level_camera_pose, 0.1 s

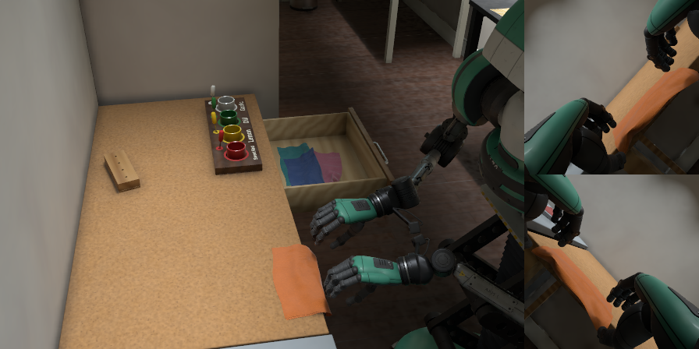R 139 931 1089, -60 79 -8, -73 -59 -35, 40, tips 15 19 124, 21 74 126, 4 74 125, -12 75 121, -28 77 109. L 154 929 920, -60 80 -8, 80 58 -15, 40, tips 15 -19 124, 21 -74 125, 4 -74 125, -13 -75 122, -28 -76 109. Base. Camera 1763, -1 56 83, 100 1 0
R535733522440579492427441465040t500500500i500500500m500500500r500500500l500500500 L539732480440580492580558485040t500500500i500500500m500500500r500500500l500500500 B500500500

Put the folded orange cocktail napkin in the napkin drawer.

R536735522433574491433434466040t500499500i501500500l500499500 L539734480434574491575565485040i500501500l500501500
